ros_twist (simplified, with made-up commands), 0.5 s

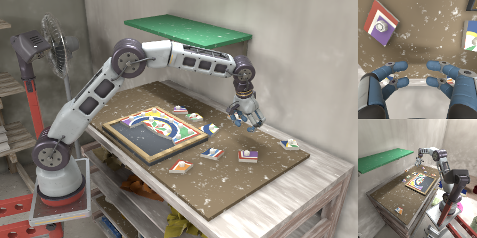R 1028 -61 88, 23 11 -97, -42 91 0, 34, tips 18 -25 131, 18 25 131, -18 25 131, -18 -25 131. Base. Camera 493 -1087 712, 22 86 -47, 97 -25 0

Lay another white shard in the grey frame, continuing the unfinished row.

twist: {linear: {x: 0.234, y: -0.087, z: -0.003}, angular: {x: 0.10, y: -0.39, z: -0.51}}
gripper: {position: 0.034}
thumb: {thumb_x: 0.000, thumb_y: 0.000, thumb_z: 0.000}
index: {index_x: 0.000, index_y: 0.000, index_z: 0.000}
middle: {middle_x: 0.000, middle_y: 0.000, middle_z: 0.000}
ring: {ring_x: 0.000, ring_y: 0.000, ring_z: 0.000}
cmd_vel: {linear: {x: 0.000, y: 0.000}, angular: {z: 0.000}}
